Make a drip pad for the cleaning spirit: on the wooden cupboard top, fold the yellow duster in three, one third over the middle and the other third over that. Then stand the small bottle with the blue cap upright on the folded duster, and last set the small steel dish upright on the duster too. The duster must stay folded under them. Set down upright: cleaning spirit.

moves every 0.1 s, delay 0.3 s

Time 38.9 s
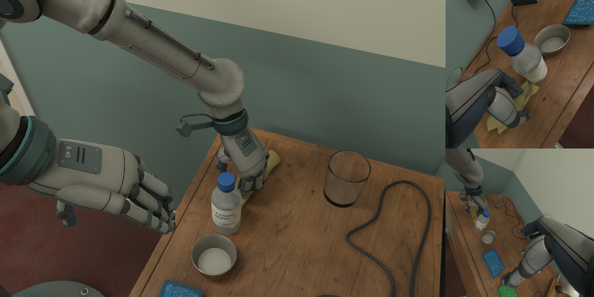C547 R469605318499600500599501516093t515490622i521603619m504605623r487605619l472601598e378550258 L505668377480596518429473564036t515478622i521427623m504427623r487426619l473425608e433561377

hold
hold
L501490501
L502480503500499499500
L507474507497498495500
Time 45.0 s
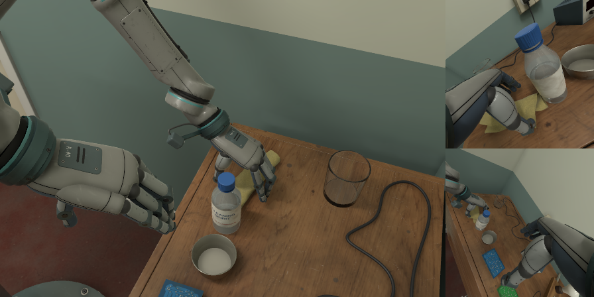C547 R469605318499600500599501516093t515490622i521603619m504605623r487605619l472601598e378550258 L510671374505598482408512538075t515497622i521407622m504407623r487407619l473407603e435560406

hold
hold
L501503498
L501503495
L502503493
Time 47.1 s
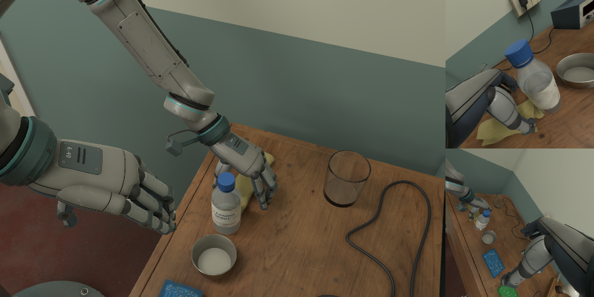C547 R469605318499600500599501516093t515490622i521603619m504605623r487605619l472601598e378550257 L510667369505598482408511538075t517498622i521407622m504407623r487407619l473407603e434558403

L501455504e475475474
L500456503500500500500e474478466
L498462499500501500500
L496470494500502502500
L494479488502507504500
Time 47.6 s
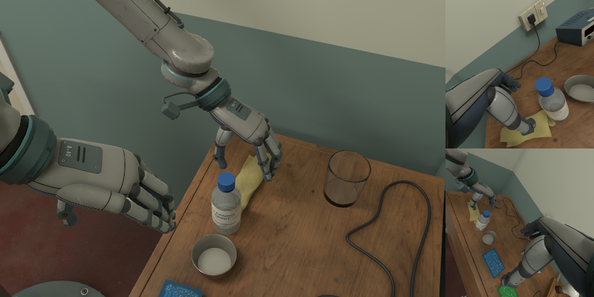C547 R469605318499600500599501517093t515490622i521603619m504605623r487605619l472601598e379550257 L510646371505598482408512538075t516498622i521407622m504407623r487407619l473407603e423548403

L492487484503511506500
L492493484503510507500
L493497487503508505500
L496499493501504503500
L499499498500501501500
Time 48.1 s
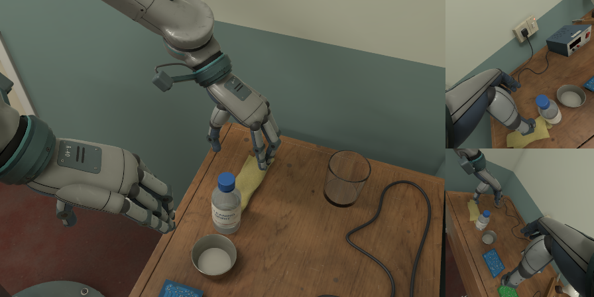C547 R469605318499600500599501516093t515490622i521603619m504605623r487605619l472601598e378550258 L507633365497599485413504549075t516498622i521407622m504407623r487407619l473407603e415543389

L500500500
hold
hold
hold
L496509495
L492517490
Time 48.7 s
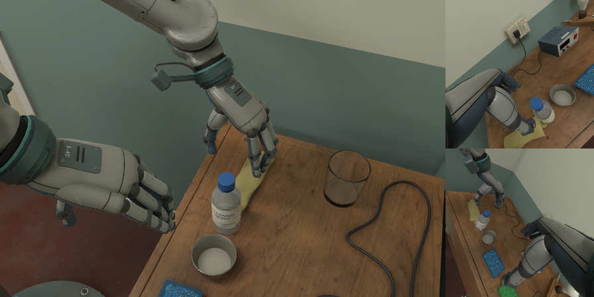C547 R469605318499600500599501516093t515490622i521603619m504605623r487605619l472601598e378550257 L505633363492599487415500553075t516498622i521407622m504407623r487407619l473407603e415544386

L491522489500501500500e505503498
L492525491
L496528495
L499528498
L500524500
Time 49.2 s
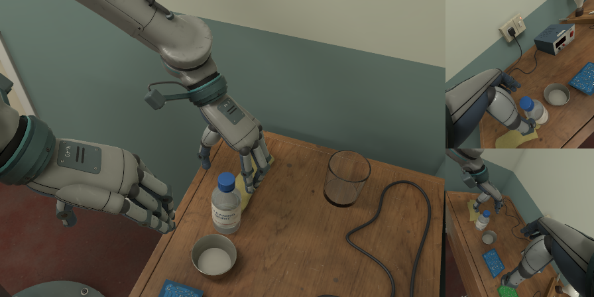C547 R469605318499600500599501516093t515490622i521603619m504605623r487605619l472601598e378550257 L502639359492599487416500554075t516498622i521407622m504407623r487407619l473407603e416544386

L500519500
L500514500
L500511500e506505500
L499507500e503503498
Le501501499
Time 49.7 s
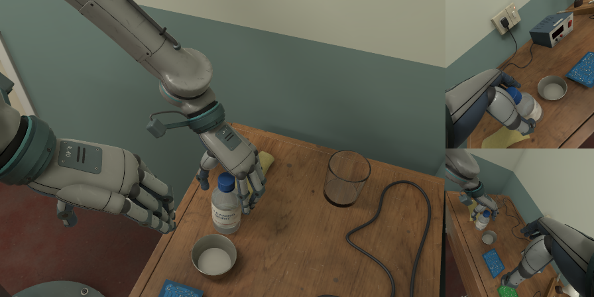C547 R469605318499600500599501516093t515490622i521603619m504605623r487605619l472601598e378550257 L501653358492599487416500554075t516498622i521407622m504407623r487407619l473407603e423548390

hold
hold
Lt499488500i500512501m500512500r500512500l500510503
hold
Li500511501m500512500r500512500l500509503
Lt500494500i500511500m500512500r500512500l500506502
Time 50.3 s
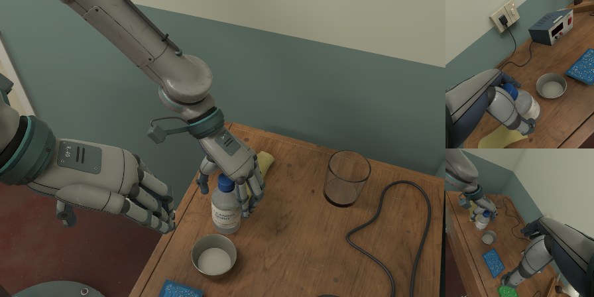C547 R469605318499600500599501516093t515490622i521603619m504605623r487605619l472601598e378550257 L501656358492599487416501554075t516498622i521407622m504407623r487407619l473407603e425550390

Lt500496500i500510500m500512500r500512500l500506502
Lt500502500i500507500m500501500r500505500l500510502
L500500500500500501500t500496499i500497500m500504499r500502500l500507501
Lt501485497i500499499m500504498
Lt502476495i499505499m500508498
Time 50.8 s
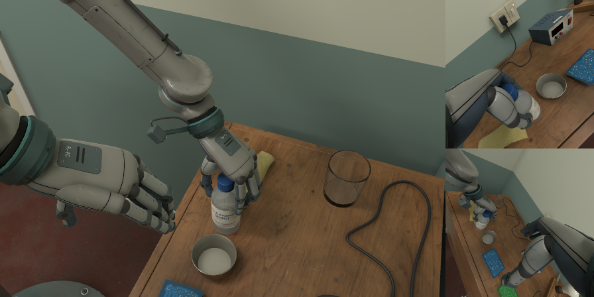C547 R469605318499600500599501516093t515490622i521603619m504605623r487605619l472601598e378550257 L501655358492599487416501554048t515487623i521424623m504424624r487426620l473420607e425550390

Lt501478495i499510499m500509498
Lt501478495i499513498m501514497r500504500l500503500
Li500513498m501515497
L501494500l500503500
L501483501t500478495i500511499
